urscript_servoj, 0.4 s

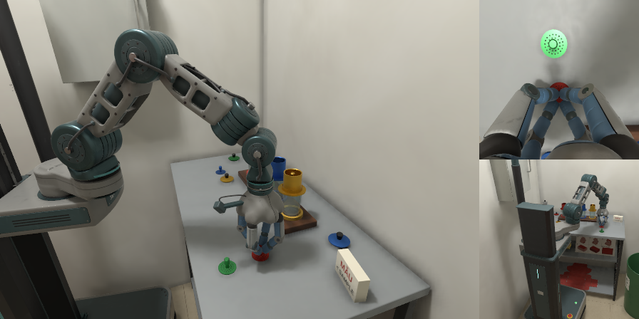R joints 39 -19 38 99 0 43 -74, 576 -250 36, 0 0 -100, 59 80 0, 8, tips 0 -13 157, 14 0 158, 0 14 157, -13 0 158. Torso joints 586. Camera 453 -749 486, 14 91 -39, 99 -17 -3
servoj([0.6841, -0.3245, 0.6657, 1.7194, -0.0007, 0.7559, -1.2934])
rq_move(242)
set_thumb([0.000, -0.013, 0.157])
set_index([0.014, 0.000, 0.158])
set_middle([0.000, 0.014, 0.157])
set_ring([-0.013, 0.000, 0.158])
set_torso([0.586])

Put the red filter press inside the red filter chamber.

servoj([0.6292, -0.3467, 0.5482, 1.7489, 0.0000, 0.8436, -1.2168])
rq_move(255)
set_thumb([0.000, -0.004, 0.152])
set_index([-0.003, 0.000, 0.149])
set_middle([0.000, -0.001, 0.150])
set_ring([0.003, 0.000, 0.149])
